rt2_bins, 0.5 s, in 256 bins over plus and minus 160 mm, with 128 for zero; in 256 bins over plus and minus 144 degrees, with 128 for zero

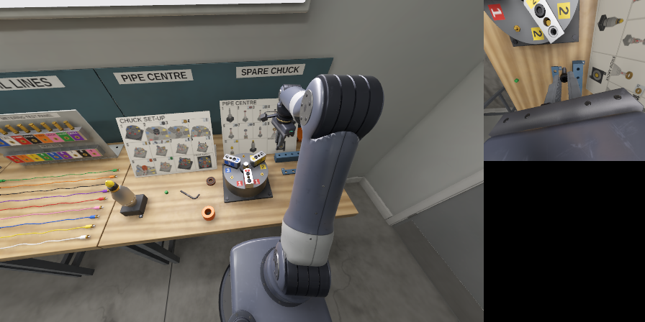R 539 -70 190, 0 0 -100, 97 26 0, 15. Base. Head -5 50. Camera 18 146 699, 64 -6 -77, -9 -100 0

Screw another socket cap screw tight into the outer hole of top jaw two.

0 115 180 136 128 128 175 254 128 128 128 128 128
